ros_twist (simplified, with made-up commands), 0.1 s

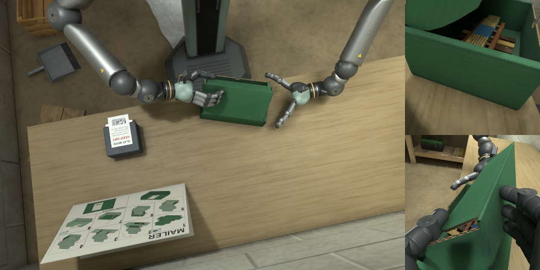R 430 -79 1039, 0 96 -27, 98 6 21, 59, tips 0 -37 144, 23 37 147, 0 40 147, -23 43 147. L 479 133 901, -3 -96 -27, -100 2 2, 126, tips 0 101 127, 23 -101 130, 0 -102 129, -23 -102 129. Base. Camera 779 -193 2009, -19 4 -98, 19 98 0

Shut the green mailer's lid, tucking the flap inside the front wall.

right_twist: {linear: {x: 0.000, y: 0.000, z: 0.000}, angular: {x: 0.00, y: 0.00, z: 0.00}}
right_gripper: {position: 0.059}
right_thumb: {thumb_x: 0.000, thumb_y: 0.000, thumb_z: 0.000}
right_index: {index_x: 0.000, index_y: 0.000, index_z: 0.000}
right_middle: {middle_x: 0.000, middle_y: 0.000, middle_z: 0.000}
right_ring: {ring_x: 0.000, ring_y: 0.000, ring_z: 0.000}
left_twist: {linear: {x: 0.032, y: 0.073, z: 0.011}, angular: {x: 0.00, y: 0.00, z: 0.00}}
left_gripper: {position: 0.126}
left_thumb: {thumb_x: 0.000, thumb_y: 0.000, thumb_z: 0.000}
left_index: {index_x: 0.000, index_y: 0.000, index_z: 0.000}
left_middle: {middle_x: 0.000, middle_y: 0.000, middle_z: 0.000}
left_ring: {ring_x: 0.000, ring_y: 0.000, ring_z: 0.000}
cmd_vel: {linear: {x: 0.000, y: 0.000}, angular: {z: 0.00}}
